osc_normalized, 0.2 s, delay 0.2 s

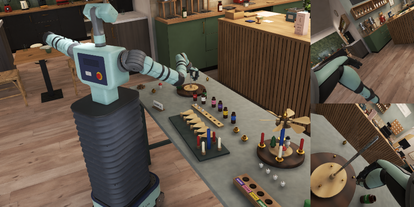R 605 -263 119, 0 0 -100, 83 -56 0, 0, tips 12 36 104, 18 44 105, 3 41 105. L 394 464 238, 37 -4 -93, -73 -64 -26, 81, tips 13 10 103, 18 -89 104, 3 -90 105. Base. Camera -1058 -1270 928, 68 58 -45, 60 -79 -10

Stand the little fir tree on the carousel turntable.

[0.000, 0.000, 0.000, 0.000, 0.000, 0.000, 1.00, 0.000, 0.000, 0.000, 0.000, 0.000, 0.000, 0.000, 0.000, 0.000, 0.031, -0.060, -0.095, -0.060, -0.178, 0.057, -1.00, 0.000, 0.000, 0.000, 0.000, 0.000, 0.000, 0.000, 0.000, 0.000, 0.000, 0.000, 0.000]
